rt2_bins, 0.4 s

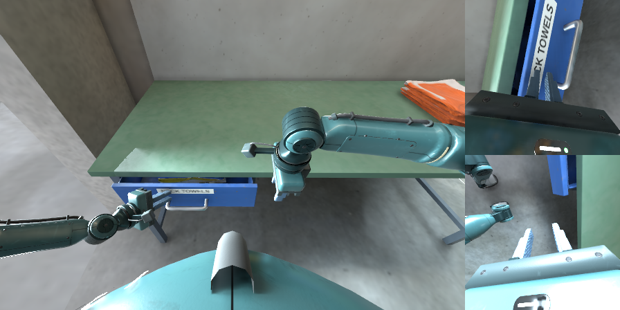R 380 -117 893, 13 -1 -99, 99 -2 13, 40. L 453 226 740, 74 -48 -47, -53 0 -85, 12. Base. Head 0 45. Camera 110 0 1286, 71 0 -71, 0 -100 0

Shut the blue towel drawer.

0 128 128 128 128 128 128 163 135 128 128 128 128 128 227 128 128 128 128 128
